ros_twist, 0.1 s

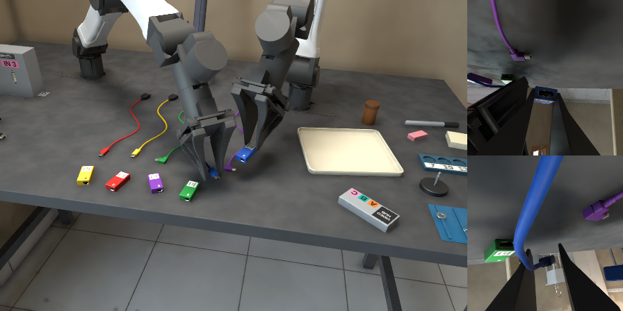R 444 180 26, 51 47 -72, -64 76 5, 28. L 375 243 63, 64 -20 -74, 33 94 4, 21. Camera 983 344 445, -81 -18 -56, -25 97 4

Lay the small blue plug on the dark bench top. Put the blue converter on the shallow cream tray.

right_twist: {linear: {x: -0.033, y: -0.026, z: 0.042}, angular: {x: -0.03, y: 0.00, z: -0.03}}
right_gripper: {position: 0.028}
left_twist: {linear: {x: 0.000, y: 0.000, z: 0.000}, angular: {x: 0.00, y: 0.00, z: 0.00}}
left_gripper: {position: 0.011}
